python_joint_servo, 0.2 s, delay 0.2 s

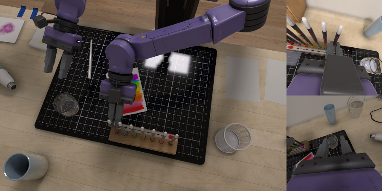R joints 161 40 13 127 -123 -46 -60, 579 -291 933, 84 -12 -53, -14 -99 0, 39. L joints 102 -3 73 67 -103 -77 107, 679 -82 888, 80 2 -61, 3 -100 0, 8. Torso joints 601. Base. Camera 791 46 1499, -33 -10 -94, -24 97 -2
right.servo_j([2.813, 0.702, 0.229, 2.209, -2.139, -0.806, -1.052])
right.gripper.move(0.039)
left.servo_j([1.786, -0.051, 1.269, 1.164, -1.805, -1.349, 1.868])
left.gripper.move(0.008)
torso.move(0.601)
base.move(0.000, 0.000, 0.000)

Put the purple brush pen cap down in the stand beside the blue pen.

left.servo_j([1.787, -0.048, 1.268, 1.168, -1.806, -1.349, 1.870])
left.gripper.move(0.000)
